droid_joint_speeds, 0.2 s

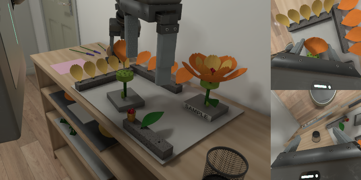R joints 142 37 -102 138 -70 42 -166, 343 -217 1243, 0 0 -100, 0 100 0, 110. L joints 125 19 -131 117 -75 15 70, 476 293 1101, 3 39 -92, 97 -24 -7, 73. Torso joints 810. Base. Camera 201 -524 1371, 33 82 -47, 93 -37 1

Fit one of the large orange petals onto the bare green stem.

[0.00, -0.02, 0.01, 0.00, 0.01, 0.01, 0.02, 0.00, 0.00, 0.02, 0.00, 0.02, 0.00, -0.02, 0.01, 0.34, 0.000, 0.000, 0.000, 0.00]
